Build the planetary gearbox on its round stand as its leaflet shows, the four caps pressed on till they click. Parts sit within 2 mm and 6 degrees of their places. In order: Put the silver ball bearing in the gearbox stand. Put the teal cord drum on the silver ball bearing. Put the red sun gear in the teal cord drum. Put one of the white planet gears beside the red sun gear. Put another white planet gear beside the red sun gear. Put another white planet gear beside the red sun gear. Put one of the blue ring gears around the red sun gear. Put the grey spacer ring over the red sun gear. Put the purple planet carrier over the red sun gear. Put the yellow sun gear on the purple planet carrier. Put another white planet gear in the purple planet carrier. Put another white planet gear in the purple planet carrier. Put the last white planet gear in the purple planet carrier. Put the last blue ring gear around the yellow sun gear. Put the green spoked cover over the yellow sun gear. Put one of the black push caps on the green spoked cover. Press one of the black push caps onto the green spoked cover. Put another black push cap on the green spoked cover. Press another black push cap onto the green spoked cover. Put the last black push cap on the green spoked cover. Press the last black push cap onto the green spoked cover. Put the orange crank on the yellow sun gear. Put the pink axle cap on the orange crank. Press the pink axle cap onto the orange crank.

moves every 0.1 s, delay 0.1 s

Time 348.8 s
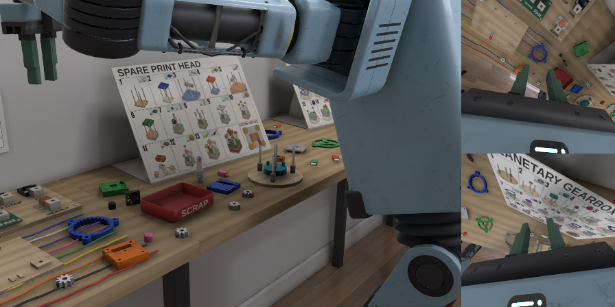C517 R593530689476597506523500597031e635496618 L420534465500600501533499595032e463501405

B500496500
B501493500
B501490500
B501486500
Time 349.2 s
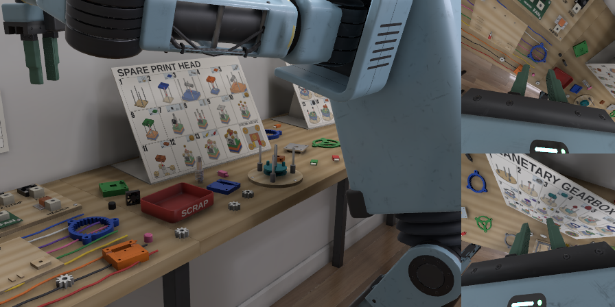C517 R594529690476597506523500597031e636496619 L421534466500600501533499595032e464501406

B501483500
B501481500
B501478500
B501476500
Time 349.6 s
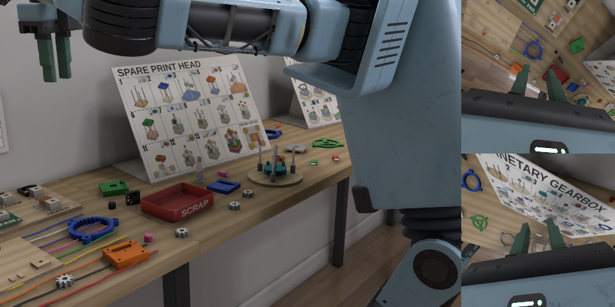C517 R599530696476597506523500597031e641496624 L425534472500600501533499595032e468501412

B501473500
B501471500
B502469500
B502468501
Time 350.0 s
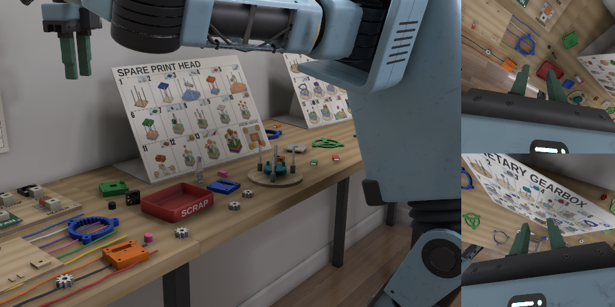C517 R606530705476597506523500597031e648496633 L432534480500600501533499595032e476501420

B502466501
B502464500
B502463500
B502462500
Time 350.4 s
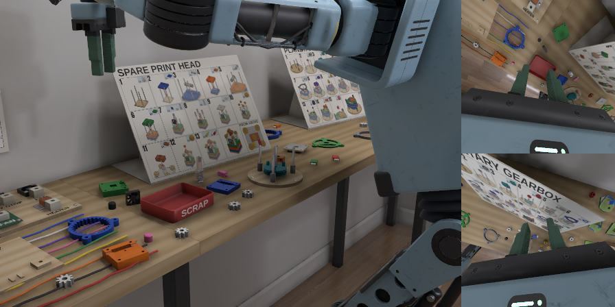C517 R615529716476597506523500597031e657496645 L441534491500600501532499595032e485501432

B502461500
B502460500
B502460500
B502460500
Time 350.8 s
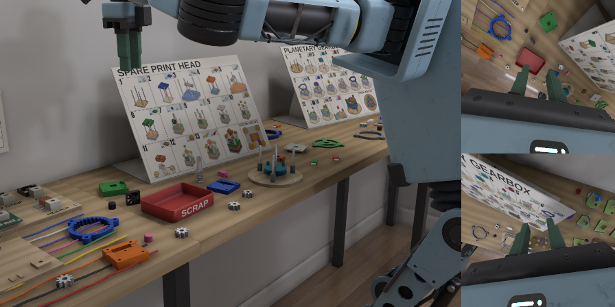C517 R625530729476597506523500597031e668496658 L452534505500600501532499595032e496501445

B502461500
B502461500
B502462500
B502463501
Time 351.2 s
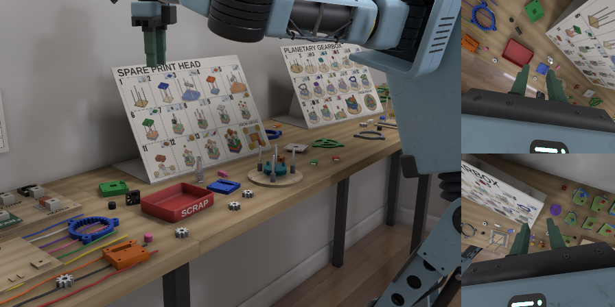C517 R636530743476597506523500597031e678496671 L463534518500600501532499595032e506501458

B502464501
B502465500
B501466500
B501468500
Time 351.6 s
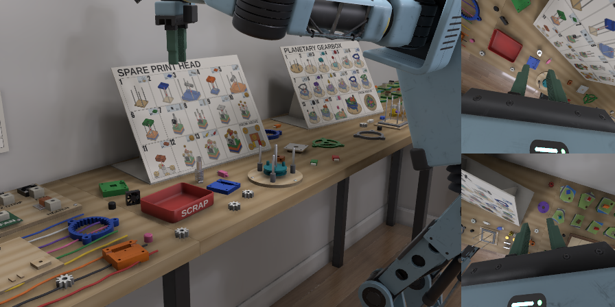C517 R646530755476597506523500597031e688496684 L473534530500600501532499595032e516501470

B501470500
B502473500
B502475500
B501477500
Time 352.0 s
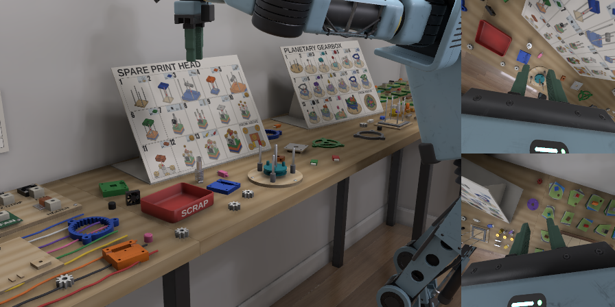C517 R655530765476597506523500597031e697496694 L482534540500600501532500595032e525501481

B501480500
B501483500
B501486500
B500488500
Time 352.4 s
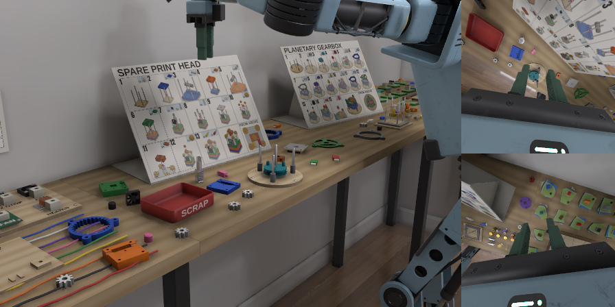C517 R660530772476597506523500597031e702496701 L487534548500600500532500595032e530501488

B500491500
B500494500
hold
hold
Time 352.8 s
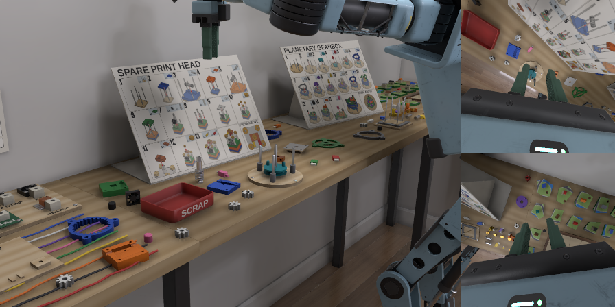C517 R663530776476597506523500597031e705496704 L490534551500600500532500595032e533501491

hold
hold
hold
R499501501
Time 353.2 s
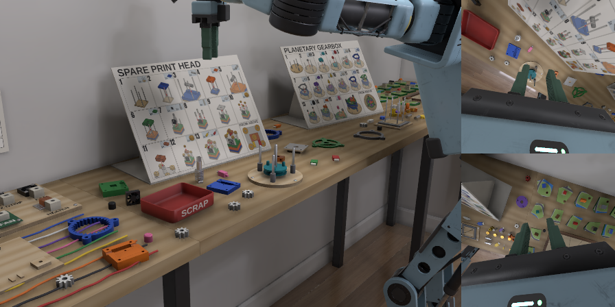C517 R662530775476597506523500597031e705496704 L489534550500600501532499595032e533501491

R498501502
hold
hold
hold
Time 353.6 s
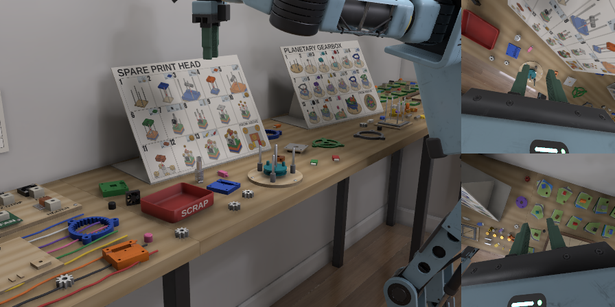C517 R662530776476597506523500597031e704496704 L489534551500600501532499595032e533501491

R491513498501501503500
R481528497501501506497
R473541497502502508500
R467548496503502510496
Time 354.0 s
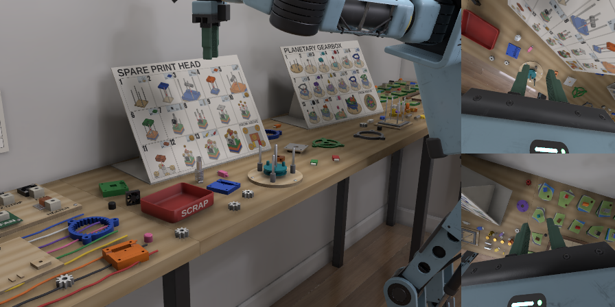C517 R658536775472596507524500597030e706500704 L490534550500600501532499595032e533501491

R465553494503503512500
R464553494503503512500
R464553494503503512500
R465551495502502511496
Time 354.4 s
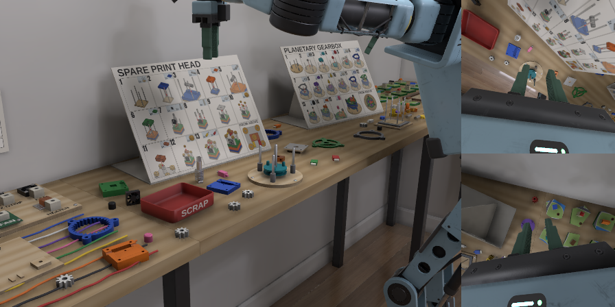C517 R644557773459590513528499596026e711510704 L490534551500600501532499595032e533501491

R471543496502502509500
R478532497502502507500
R488517498
R496506499501500502500
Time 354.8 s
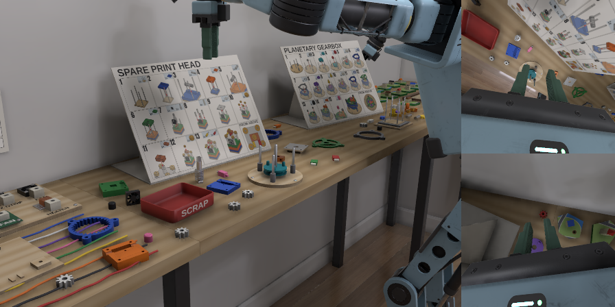C517 R631576772448583517531500595022e708518704 L489534551500600501532499595032e533501491

R500500500
hold
B501500500
B507500500
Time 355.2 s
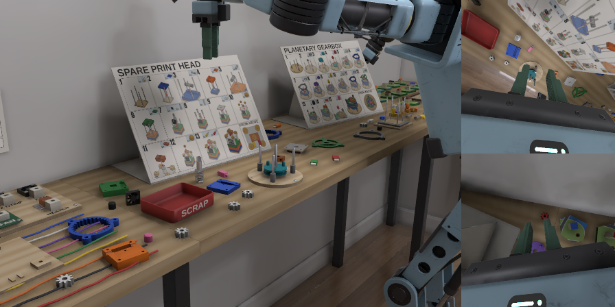C517 R630577771446582518531500595022e708519704 L490534551500600501532499595032e533501491

B516500500
B520500501
B514500501
hold
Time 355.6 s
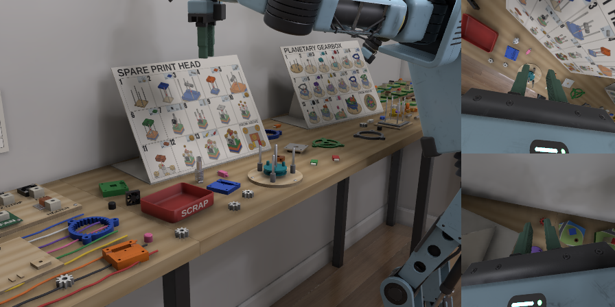C517 R626577775446582518531500595022e704519707 L486534554500600501532499595032e529501494

hold
hold
hold
hold
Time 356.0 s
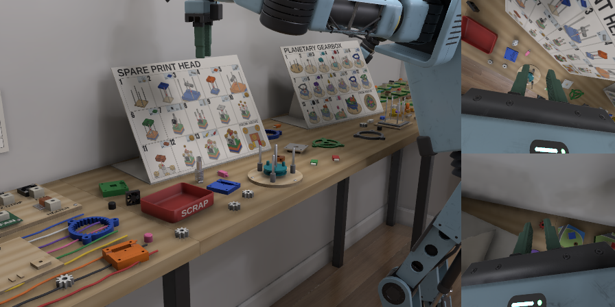C517 R626577775446582518531500595022e703519708 L485533554500600501532499595032e528501495

hold
hold
R501510499
R501522500
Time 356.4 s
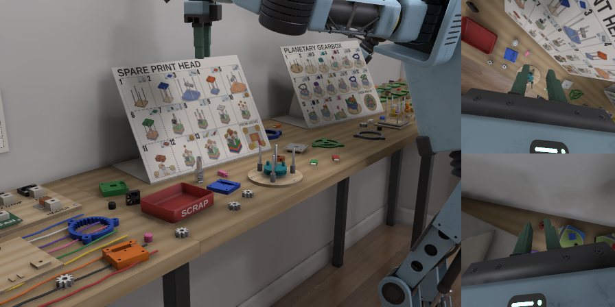C517 R625577776446582518531500595022e703519708 L485534555500600501532499595032e528501495

R500528500
R501524500
R501514500
hold
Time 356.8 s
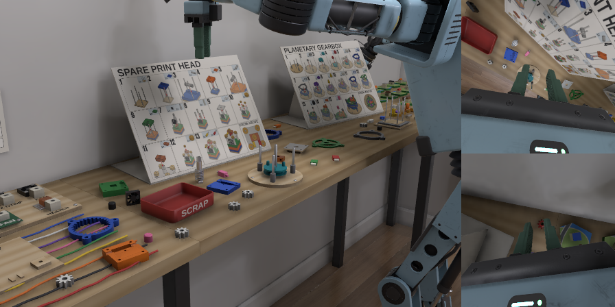C517 R625587776446582518531500595022e702523708 L485534555500600500532500595032e528501495

hold
hold
R498507501500504500500
R496514503500507500500
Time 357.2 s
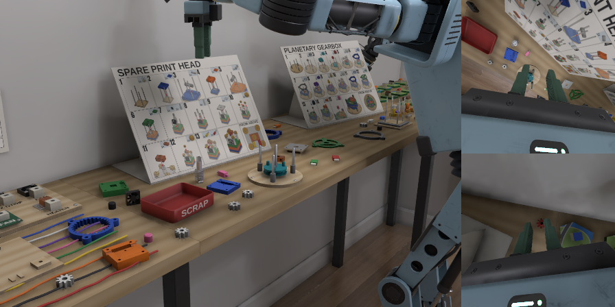C517 R625589776446582518532500595022e701524708 L485534555500600501532499595032e528501495

R495518503499508500500
R495515504500508500500
R497509502500505500500
hold
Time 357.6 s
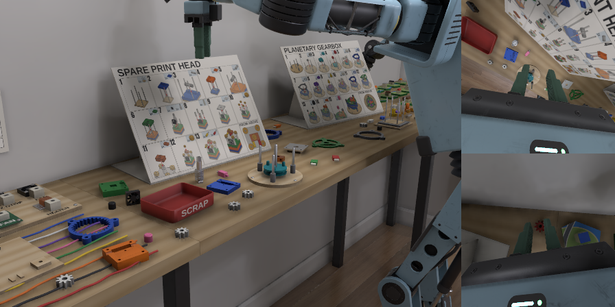C517 R623595777449582524542500591022e698526708 L485534555500600501532499595032e528501495

hold
R500500500
hold
R499502500
R499505501
R499506501
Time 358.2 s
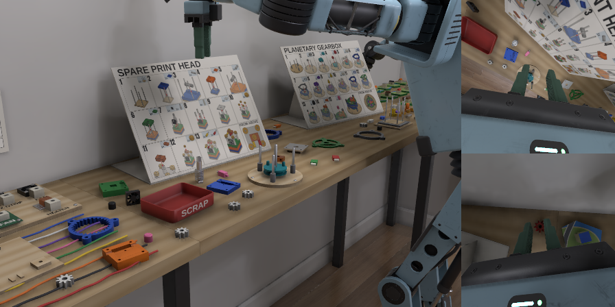C517 R623596777449582524543500590022e698526708 L485534555500600501532499595032e528501495

R499506500
R499506500
R499506501
R498505501
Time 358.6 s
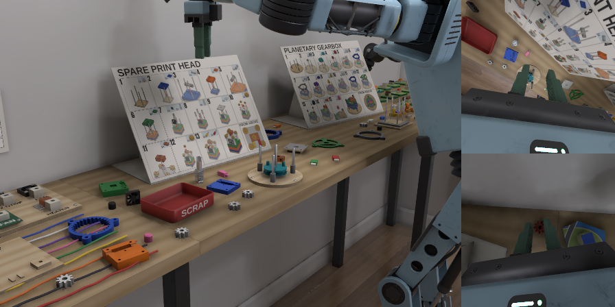C517 R623599777449582524542500591022e696528708 L485534555500600501532499595032e528501495

R498505501
R499506500
R499506500
hold
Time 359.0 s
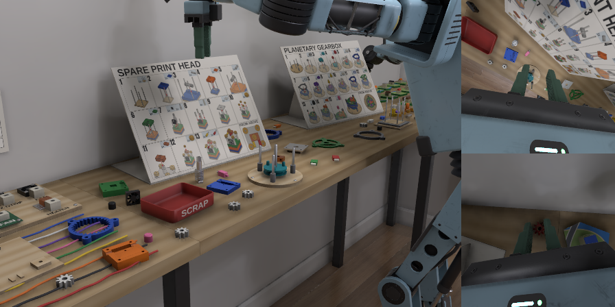C517 R622601778449582524542500591022e695529708 L485534555500600501532499595032e528501495

hold
R500501500
hold
hold
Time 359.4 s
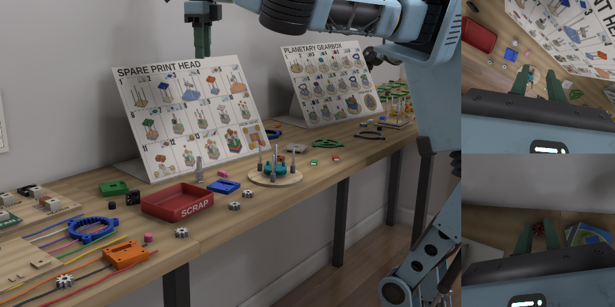C517 R622602778449582524543500591022e694530708 L485534555500600501532499595032e528501495

hold
R500501500500500500478
hold
hold
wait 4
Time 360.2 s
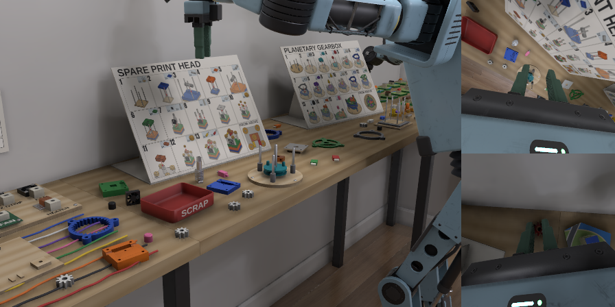C517 R622601778448582524543500590015e694530708 L485534554500600501532499595032e528501495

hold
R504489499
R508475496500499499500
R515462490500494500500
R522459480500488500500
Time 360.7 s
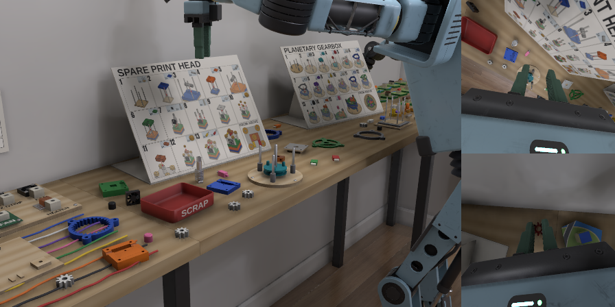C517 R624594777449583523541500591015e698527708 L485534555500600501532499595032e528501495

R530458472500480500500
R536459464500474500500
R539458461499471500500
R538459460499470500500
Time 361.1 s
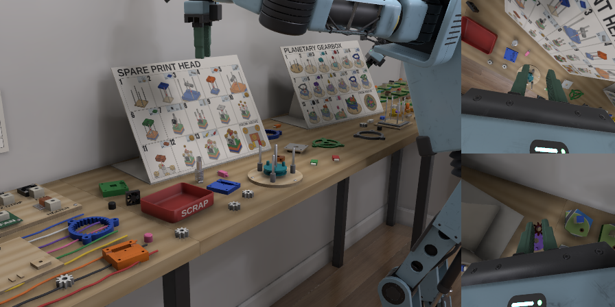C517 R638577764444583507512499599015e716518704 L485534555500600501532499595032e528501495

R533461458499469500500
R527465454500469500500
R515472450500469500500
R502479448499468500500
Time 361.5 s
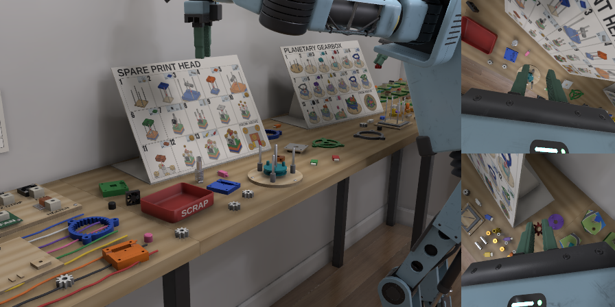C517 R651561745447583483468499595015e730512698 L485534555500600501532499595032e528501495

R486488445499468500500
R474495443499469500500
R467500442499470500500
R465502443500471500500e472504515
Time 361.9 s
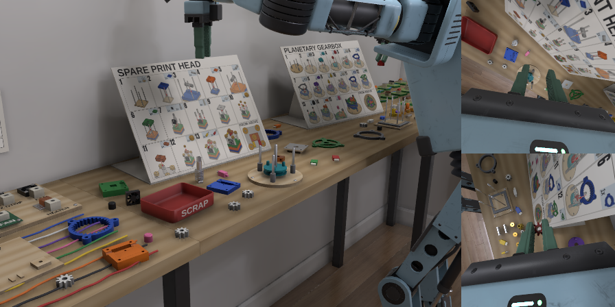C517 R644557721460583460429500571015e729511699 L485534555500600500532500595032e528501495

R464504443500471500500
R464503444500471500500
R464503444499471500500
R464503445499472500500
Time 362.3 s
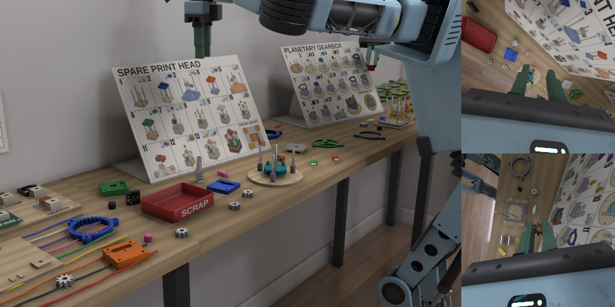C517 R628558697481583447406501534015e715514705 L485534555500600500532500595032e528501495

R464503446500472500500
R464503446500472500500e436506506
R464503446500472500500e432504501
R465504447500472500500e429505494
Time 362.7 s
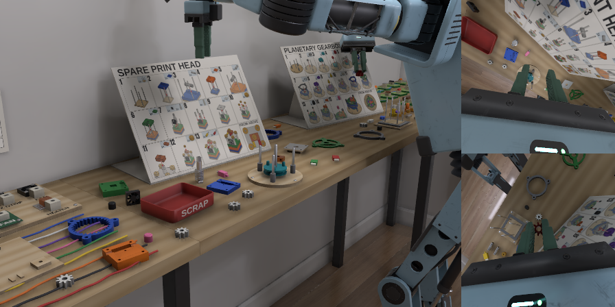C517 R612559674506582444400501492015e689518710 L485534555500600501532500595032e528501495

R465504448500472500500e427506487
R464503448500472501500e426503479
R464504448500472500500
R465503449500472500500
